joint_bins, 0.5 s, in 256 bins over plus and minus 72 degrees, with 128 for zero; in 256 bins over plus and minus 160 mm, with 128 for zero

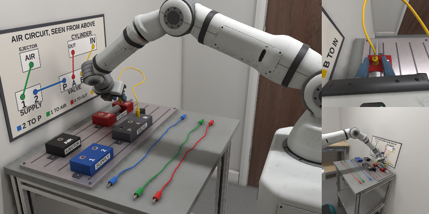R joints 2 63 64 -59 62 116, 766 -198 68, 7 -75 -65, -100 -10 1, 32. Torso joints 544. Base. Camera 110 782 495, 41 -84 -37, -90 -43 -1

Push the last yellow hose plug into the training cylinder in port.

131 126 126 140 125 118 75 128 128 128 128
